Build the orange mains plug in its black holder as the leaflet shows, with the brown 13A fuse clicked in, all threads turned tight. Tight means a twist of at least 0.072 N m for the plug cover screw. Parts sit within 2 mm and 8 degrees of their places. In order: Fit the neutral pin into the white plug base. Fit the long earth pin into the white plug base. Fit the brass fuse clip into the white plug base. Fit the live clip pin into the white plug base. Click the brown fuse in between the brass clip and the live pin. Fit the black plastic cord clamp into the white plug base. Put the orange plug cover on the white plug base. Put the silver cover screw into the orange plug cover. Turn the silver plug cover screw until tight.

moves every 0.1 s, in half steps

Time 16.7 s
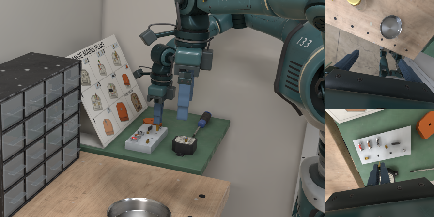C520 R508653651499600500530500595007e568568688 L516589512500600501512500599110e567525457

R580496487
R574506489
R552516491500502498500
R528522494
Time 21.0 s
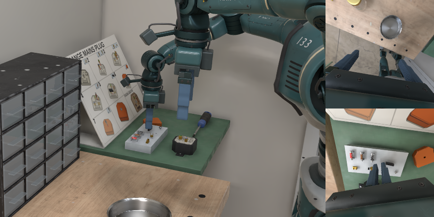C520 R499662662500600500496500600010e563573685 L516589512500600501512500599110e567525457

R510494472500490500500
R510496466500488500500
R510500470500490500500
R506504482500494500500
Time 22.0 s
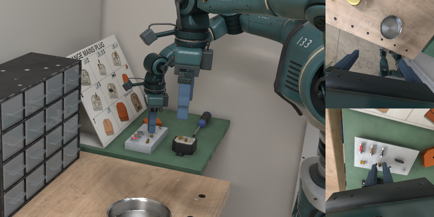C520 R502662655500600500487500599016e562572685 L517589512500600501512500599110e567525457

R500508500
R502516498500498500500
R500516498
R500512500500500500484
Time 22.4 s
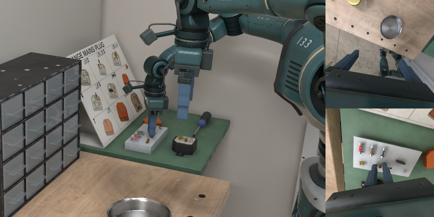C520 R502665655500600500487500599016e562574684 L517589512500600500512500599110e567525457

R500506500
hold
hold
R500498500
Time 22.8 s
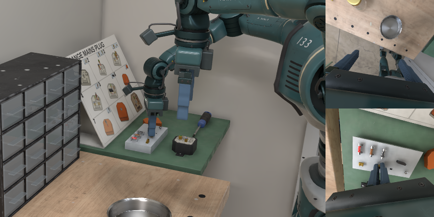C520 R502666655500600500487500599005e562574684 L517589512500600501512500599110e567525457

R500492500
R502482500500504500500
R512470498500526500500
R524464496500552500500
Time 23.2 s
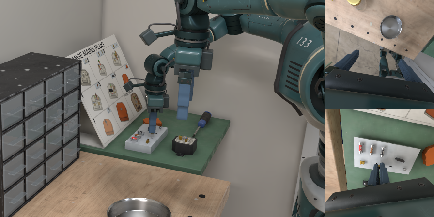C520 R503662655500600500495500600005e563572685 L516589512500600501512500599110e567525457

R532472498500572500500
R534486496498582500500e524486516
R534496496498584500500e522488514
R532500496500586500500e520496512
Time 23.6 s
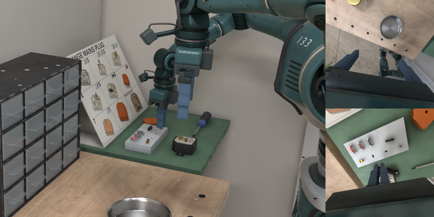C520 R510658654500600500550500586005e568569689 L517589512500600500512500599110e567524457

R532500496500586500500e520500512
R532500496500586500500e518496510
R532500496500586500500
R532502496500586500500
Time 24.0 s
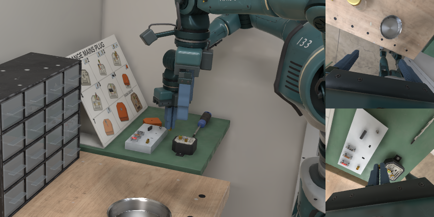C520 R517658653500600500592500539005e573569692 L517589512500600501512500599110e567525457

R534502496498588500500
R538504496498584500500
R536510496500568500500
R530518496500552500500e510502504
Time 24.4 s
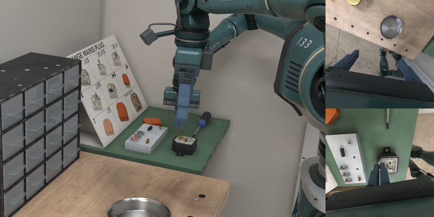C520 R525659653500600500598500481005e578570694 L517589512500600501512500599110e567525457

R516516498500528500500e504500502
R506510500
hold
R500500500500500500500
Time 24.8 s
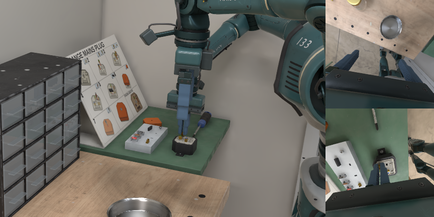C520 R527661652500600500595500469005e579570695 L517589512500600501512500599110e567525457

hold
hold
R500504500
R500506500
R502506500
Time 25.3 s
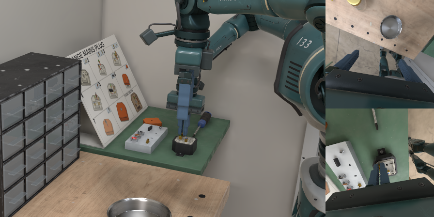C520 R527662652500600500595500469005e578570695 L517589512500600500512500599110e567525457

R500506500e502510502
R500508500e502516502
Re504510504
R500506500
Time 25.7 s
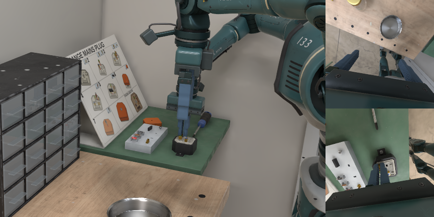C520 R527663652500600500595500469005e579573695 L517589512500600500512500599110e567525457

hold
hold
R500504500500500500510
R500504500500500500507
hold
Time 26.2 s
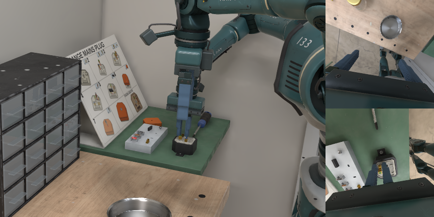C520 R527664652500600500595500469013e579573695 L516589512500600500512500599110e567525457

hold
R500494500
R500486500
R492478498500490500500
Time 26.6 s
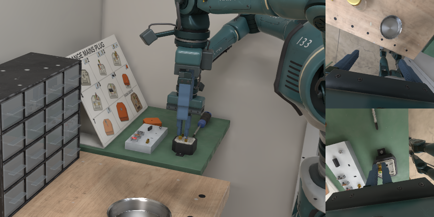C520 R527662652500600500595500469012e579572695 L516589512500600501512500599110e567525457

R476476492500470500500
R462480486500448500507
R458490483500430500500
R458498483500420500500
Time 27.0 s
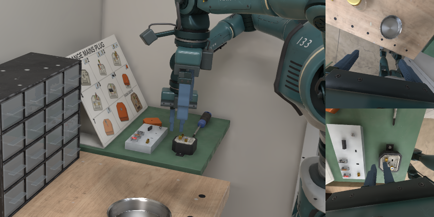C520 R520658650500600500600500504019e574571693 L516589512500600501512500599110e567525457

R462502484500416500500
R462504486502416500500e464496478
R462504486502418500500
R460502483500416500500
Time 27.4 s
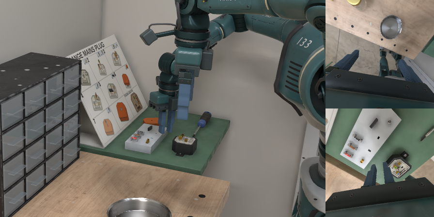C520 R512659646500600500579500561019e566571688 L517589512500600500512500599110e567525457

R458504483500416500500
R458508483500426500500
R462512486500444500500
R472512490500466500500
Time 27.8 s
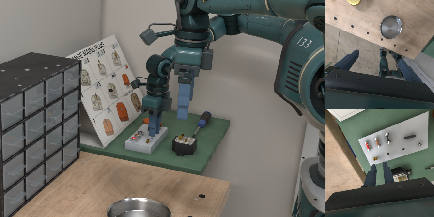C520 R503661643500600500537500593019e559573682 L516589512500600500512500599110e567525457

R486510496500486500500
R498506500
R500502500
hold
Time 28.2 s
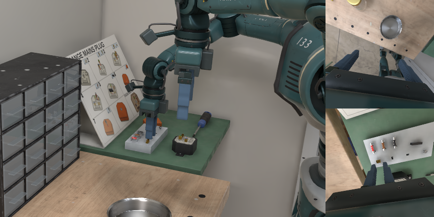C520 R501662642500600500531500595019e558574681 L517589512500600500512500599110e567525457

hold
R500510500
R500520500500498500500
R500520500
R500512500
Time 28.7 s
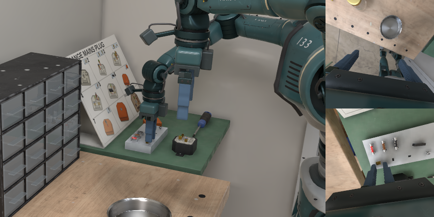C520 R501665642500600500530500595019e557576680 L517589512500600500512500599110e567525457

hold
hold
R500500500500500500481
hold
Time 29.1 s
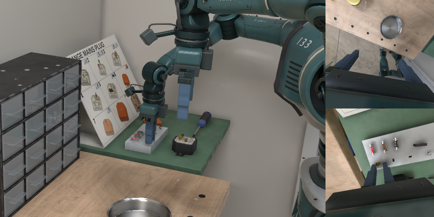C520 R501666642500600500530500595014e557576680 L517589512500600501512500599110e567525457

hold
hold
R500498500
R500492500
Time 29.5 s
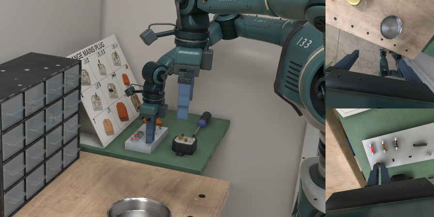C520 R501666642500600500530500595008e557576680 L517589512500600501512500599110e567525457

R500482500
R500470500
R502464500e504476506
R512458502
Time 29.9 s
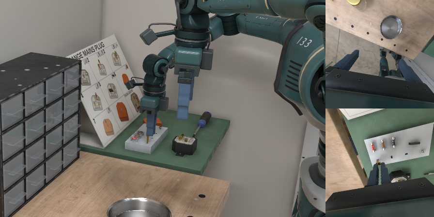C520 R502659642500600500530500595008e558573681 L516589512500600500512500599110e567524457

R526454506
R552464513
R574480519500502500500
R586494521
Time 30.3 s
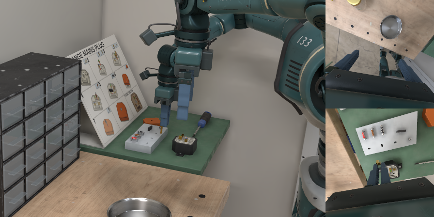C520 R514653645499600500531500595008e567569688 L517589512500600501512500599110e567524457

R588500521
R584504519
R576508519
R552514513
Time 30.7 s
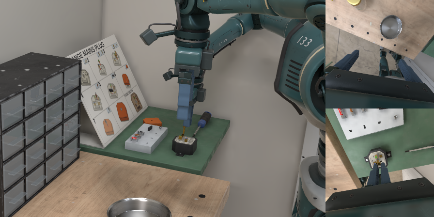C520 R531654650499600500531501595008e582570696 L517589512500600501512499599110e567524457

R526520506
R510518502
R502512500
Re496494498
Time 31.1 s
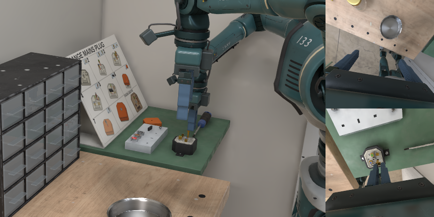C520 R533657650500600500531500595008e584571697 L516589512500600501512500599110e567524457

hold
hold
hold
R500504502
R500506502
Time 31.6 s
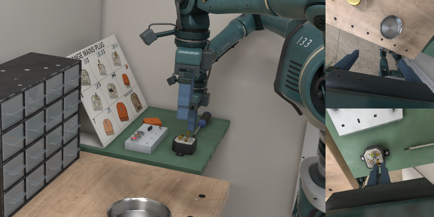C520 R533657650500600500531500595008e584570697 L517589512500600501512500599110e567524457

R500510500
R500512500
R500510500
hold
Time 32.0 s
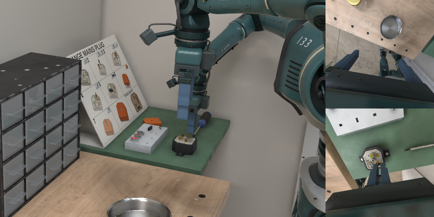C520 R533659650500600500531500595008e583571697 L516589512500600500512500599110e567524457

hold
hold
R500508500
R500516500
R500522500
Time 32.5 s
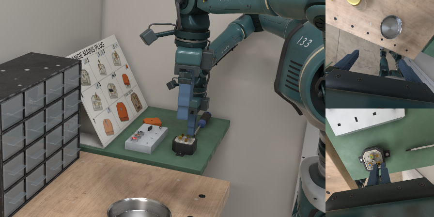C520 R533661650500600500531500595008e583572696 L517589512500600500512500599110e567524457

R500520500500500500510
R500512500500500500506
hold
hold
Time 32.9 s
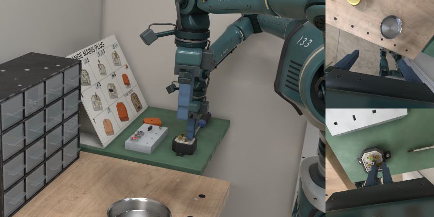C520 R533664650500600500531500595014e582573696 L517589512500600501512500599110e567524457

R500498500
R500492500
R498482500500502500500
R478476502500516500500
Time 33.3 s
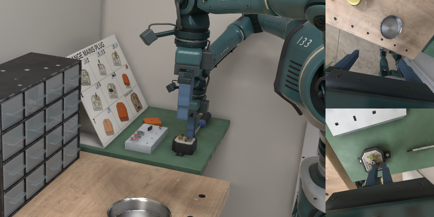C520 R533662650500600500531500595014e582572696 L517589512500600500512500599110e567524457

R456476501500534500522
R438486501500558500500
R428496503500578500500e450496475
R428500503500586500500
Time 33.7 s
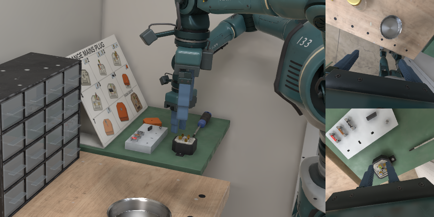C520 R521659651500600500566500575036e575571693 L517589512500600500512500599110e567525457

R432500501500588502500
R436502501500588502500
R434502503500588502500
R428504503500586500500e452504465
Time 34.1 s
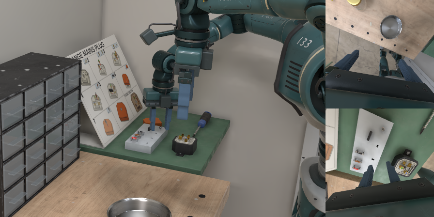C520 R506659651500600500598500519036e565573687 L517589512499600500512500599110e567525457

R424504503500584500500
R436510501500562502500
R452514501500540502500
R474512502500518502500
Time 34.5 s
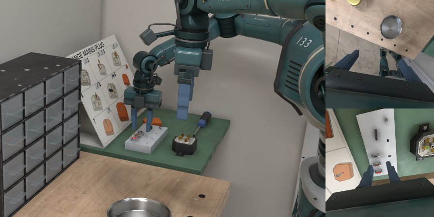C520 R493661651500600500596500472036e556575679 L516589512500600500512500599110e567524457

R490508502
R498504502500500500500
hold
hold
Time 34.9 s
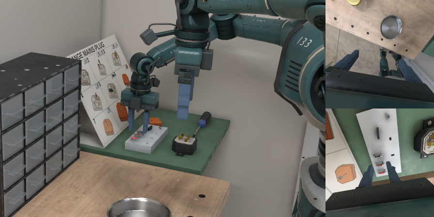C520 R491662652500600500595500469036e555576678 L517589512500600500512500599110e567524457

R500508498
R500516498
R500518500
R500512500
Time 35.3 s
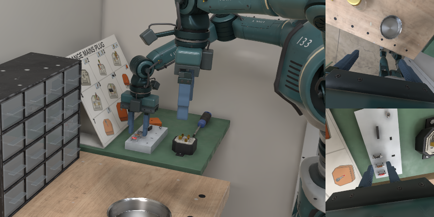C520 R491665651500600500595500469036e555577678 L516589512500600501512500599110e567524457

hold
hold
R500500500500500500487
hold
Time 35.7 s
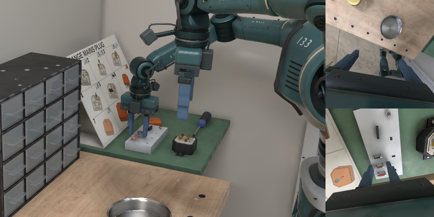C520 R491665651500600500595500469033e555578678 L517589512500600501512500599110e567524457

hold
hold
R502498500
R500492500500500500497
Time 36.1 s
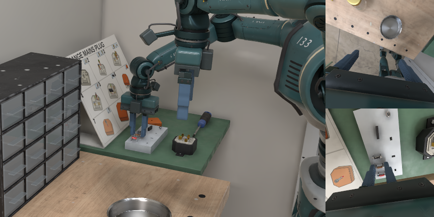C520 R492665651500600500595500469025e555578678 L517589512500600501512500599110e567524457

R504484500
R524470500
R550462501498500496500
R582472501498500492500
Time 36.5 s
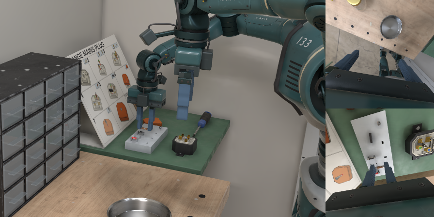C520 R499659651502600499595498469025e559574682 L516589512500600501512500599110e567524457

R606490501496500488500e559482547 Le500500502
R616500501496500488500e563488545
R616502501496500488500e565492541
R594506501496500492500
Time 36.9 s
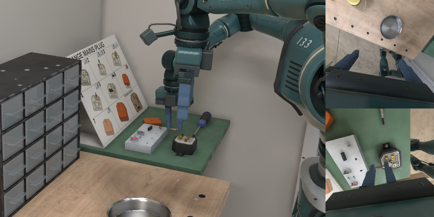C520 R523658652509600497595490469025e572571692 L517589512500600501512500599110e567525457

R566510499498500494500
R534512498
R512510500
hold
